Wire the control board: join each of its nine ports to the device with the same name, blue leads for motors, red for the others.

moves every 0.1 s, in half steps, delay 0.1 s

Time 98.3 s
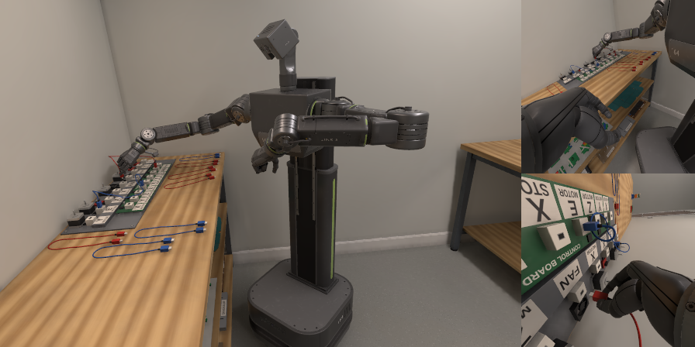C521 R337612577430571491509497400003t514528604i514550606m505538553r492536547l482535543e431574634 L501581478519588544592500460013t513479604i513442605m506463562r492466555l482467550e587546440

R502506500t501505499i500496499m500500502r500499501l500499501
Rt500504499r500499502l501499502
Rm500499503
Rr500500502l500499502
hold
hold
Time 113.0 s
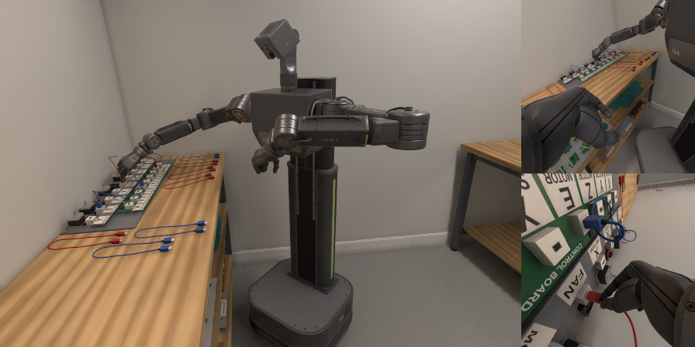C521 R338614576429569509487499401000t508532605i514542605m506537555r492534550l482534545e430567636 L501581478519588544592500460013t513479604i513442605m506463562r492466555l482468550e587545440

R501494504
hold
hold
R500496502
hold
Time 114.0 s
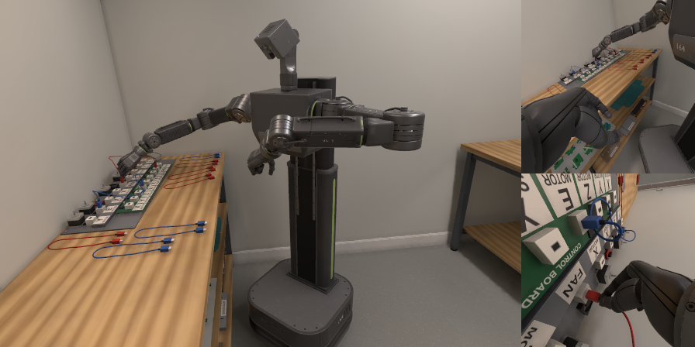C521 R338614576429570509487500401000t511533605i514540605m506536558r492534551l482534546e430567636 L496582475518590540591500458013t513479604i513442605m506463562r492466555l482467550e584546439

R519480497i498519500m500500504l500499502 L386532444475518516500e387502483
R537464494i499510499r500500503l500500501e525514518 L382532442473518518500
R559452488i500502500l500500501 L382532440473518518500
R572448480i500499500 L382532440473518518500
R585450464 L382534440473518518500
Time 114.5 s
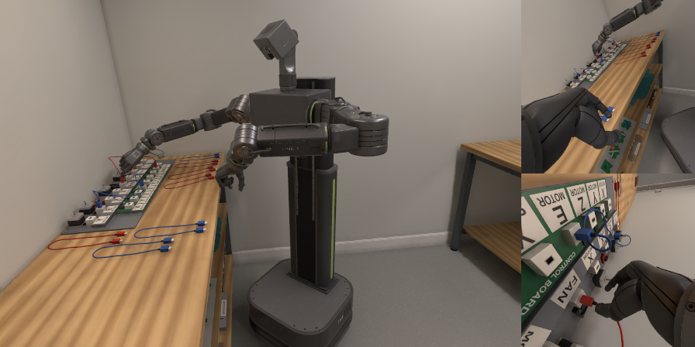C521 R343609575429570509487500401014t513521605i513559605m505536563r492534555l482532549e434570638 L473589463513596523585502447013t513479604i513442605m506463562r492466555l482467550e562546436

R595454451l500501501 L384534442473518518500
R606458439 L392532445475518518500
R610458435 L403528451477516516500e407510523
R606462439e512518500 L420522458479512515500e419508523
R595464443e503510496 L437518467484510512500
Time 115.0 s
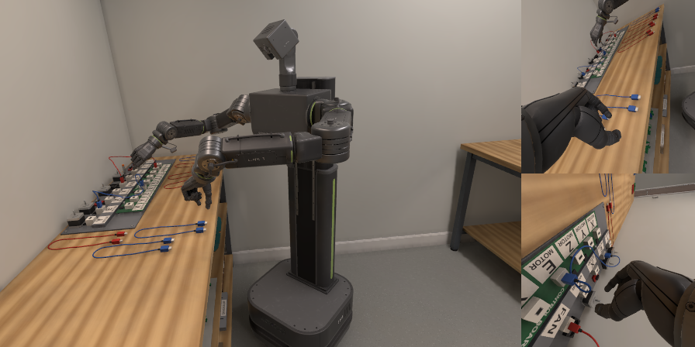C521 R362600564429569509487500401014t513521605i513558605m505536563r492534556l482533550e441576641 L451595452504600507577501437013t513479604i513442605m506463562r492466555l482467550e541550439

R581470453e497502495 L459510479488506508500
R565476460
R543484475
L500498498
R511496496
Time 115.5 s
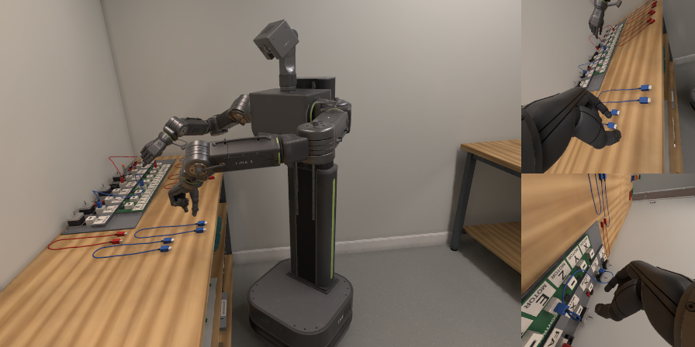C521 R376595556429569509487500401014t513521605i513558605m505536563r492534556l482533550e441577641 L444597448500600500575500434013t513479604i513442605m506463562r492466555l482467550e532551441

hold
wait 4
L502500498
hold
hold
hold
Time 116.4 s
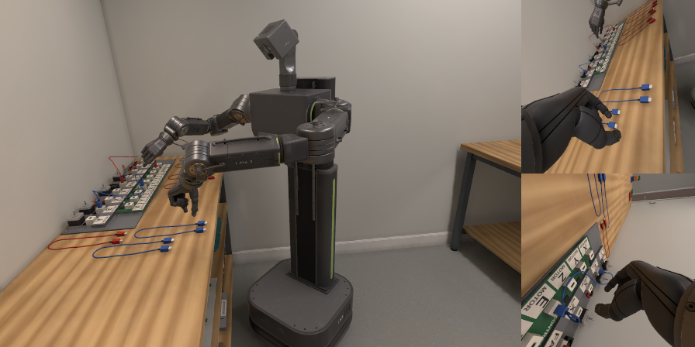C521 R376595556429570509487500401014t513521605i513558605m505536563r492534556l482533550e441577641 L443597447500600500575500434013t513479604i513442605m506463562r492466555l482467550e532551441

B500501499
B504504491
B510512476
B517520459
B523527444
B528532434
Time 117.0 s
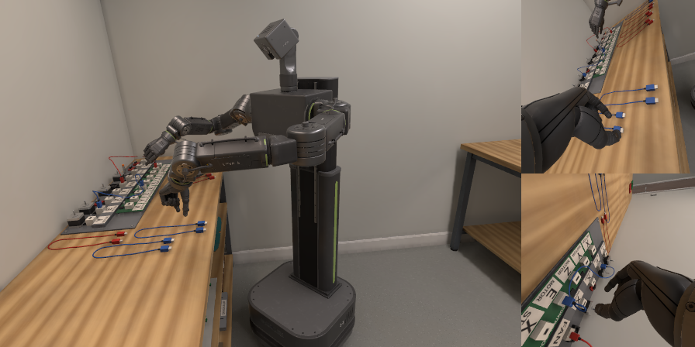C521 R377595562430570515479499402014t513521605i513558605m505536563r492534556l482533550e447577640 L436597448500600500570500428013t513479604i513442605m506463562r492466555l482467550e526551436

B530535429
B530534429
B528531434
B524527443
B517521457
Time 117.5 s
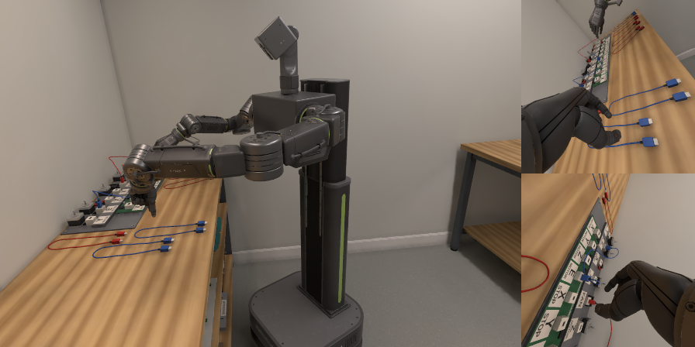C521 R385595577436570532455500411014t513521605i513558605m505536563r492534556l482533550e474577635 L411598452500600500548500413013t513479604i513442605m506463562r492466555l482467550e493551418

B510512474
B505506488
B506507487
B512515472
B521525454
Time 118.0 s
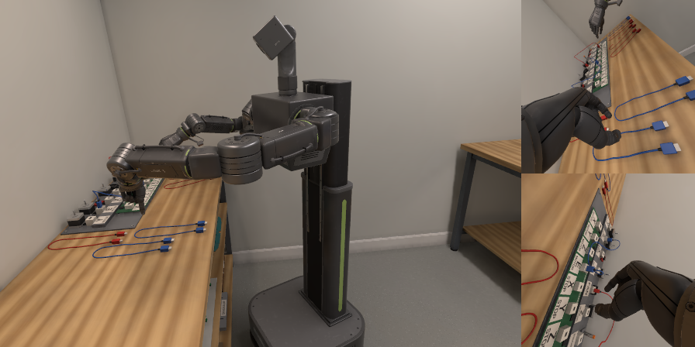C521 R387595582438570536449499414014t513521605i513558605m505536563r492534556l482533550e480577633 L406597456500600500542500409013t513479604i513442605m506463562r492466555l482467550e486551415

B528533441
B532537433
B533539429
B533538430
B530534436
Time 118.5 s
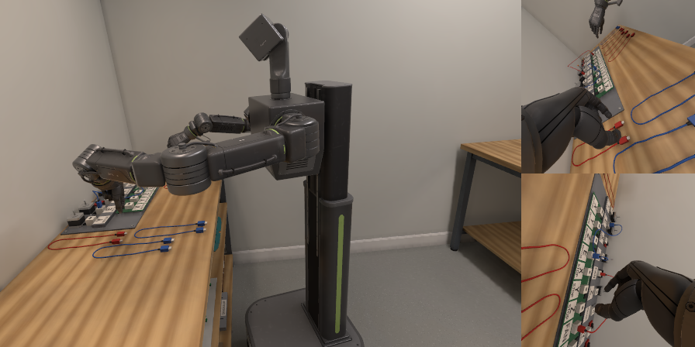C521 R396595590448570549431500428014t513521605i513558605m505536563r492534556l482533550e497577622 L387598462500600500522500402013t513479604i513442605m506463562r492466555l482467550e458551407

B524528447
B517520462
B509511479
hold
hold
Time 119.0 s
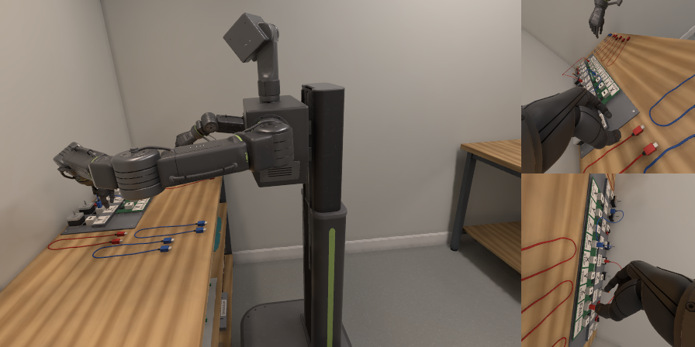C521 R403595594456569557421500438014t513521605i513558605m505536563r492534556l482533550e509577610 L375598470500600500507500400013t513479604i513442605m506463562r492466555l482467550e435551404

hold
hold
hold
hold
hold
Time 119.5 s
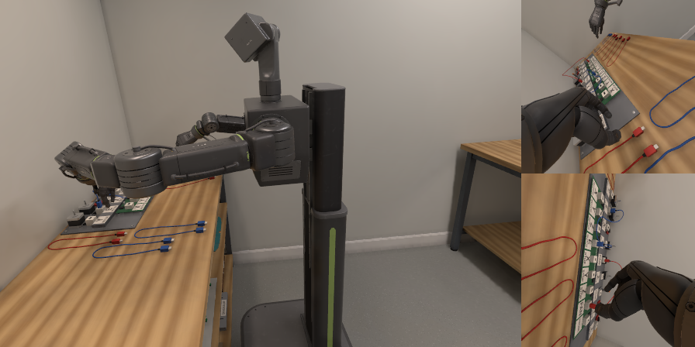C521 R403595595455570556421500438014t513521605i513558605m505536563r492534556l482533550e509577610 L376598471500600500507500400013t513479604i513442605m506463562r492466555l482467550e435551404

hold
L502526502
L501552504
L501576508500502500500
L500580510
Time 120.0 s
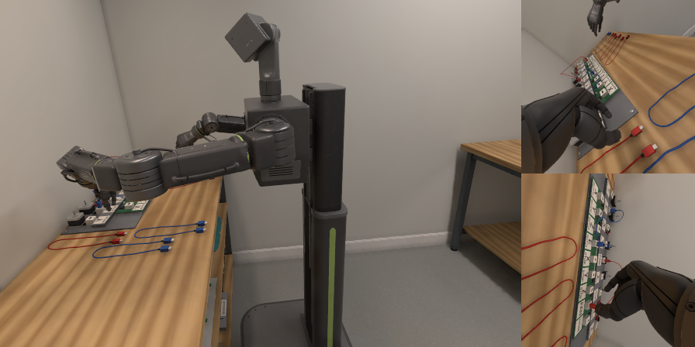C521 R404595595455570556421500438014t513521605i513558605m505536563r492534556l482533550e509577610 L376602471500600500507500400013t513479604i513442605m506463562r492466555l482467550e435553405

L501574508
L501562506
L504540503
hold
L502506498
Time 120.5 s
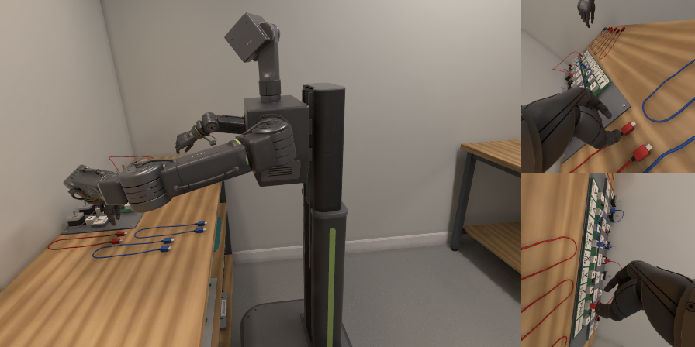C521 R404595595455570556421500438014t513521605i513558605m505536563r492534556l482533550e509577610 L375615473501600500506500400013t513479604i513442605m506463562r492466555l482467550e434561408

hold
hold
hold
L504502501495498505500e498488500
L504506503490494511500
L506510503486492514500
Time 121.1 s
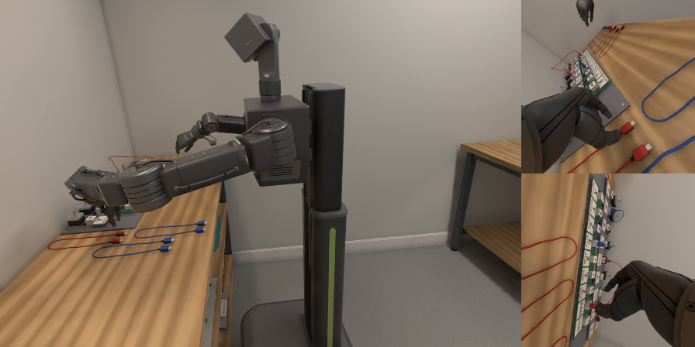C521 R404595595455570556421500438014t513521605i513558605m505536563r492534556l482533550e509577610 L375616473499600499507499400013t513479604i513442605m506463562r492466555l482467550e435561408

L506510503484490513500
L506510503484488513500
L506510503484488513500
L505510505485488516500
L507510505485490516500
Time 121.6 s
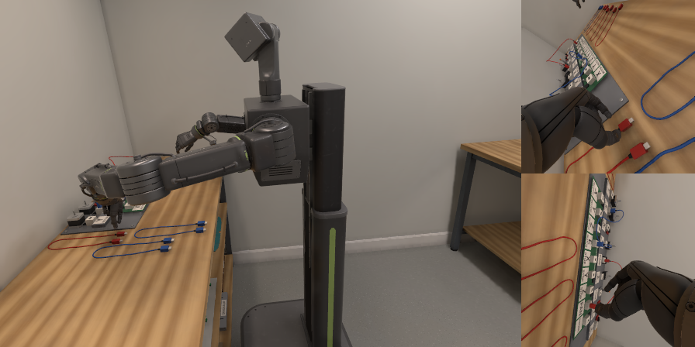C521 R404595595455570556421500438014t513521605i513558605m505536563r492534556l482533550e509577610 L376618474490599487515489402013t513479604i513442605m506463562r492466555l482467550e434557407

L508510503483490515500
L508512503484490513500
L506516503484490513500
L502520500486490514500e493480517
L499526496
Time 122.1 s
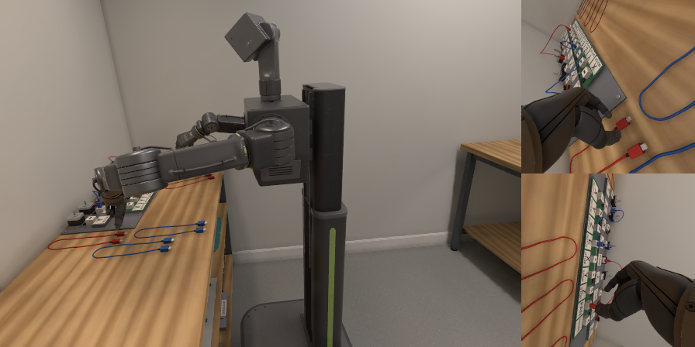C521 R404595595455570556421500438014t513521605i513558605m505536563r492534556l482533550e509577610 L376621474482595475523480405013t513479604i513442605m506463562r492466555l482467550e434553408

L497530491
L497524491498498502500
L499516492
hold
L502502498
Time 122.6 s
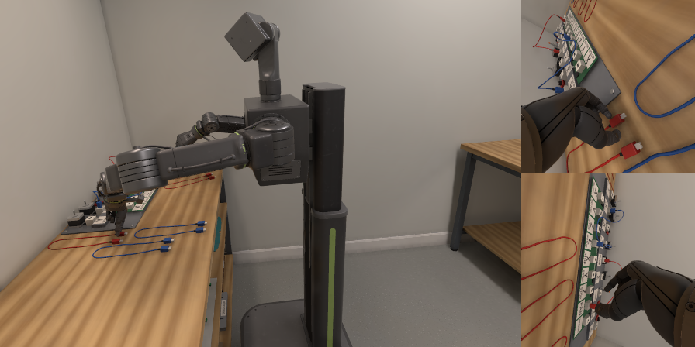C521 R404595595455570556421500438014t513521605i513558605m505536563r492534556l482533550e509577610 L375625473480594472527477406013t513479604i513442605m506463562r492466555l482467550e433552410

hold
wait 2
L503498496509504506500t500499501i500501501
L505498495519510509500t500497501i500503501
L507498493528514513500t500496500i500504500
L509500493534518516500t499495500i500506500
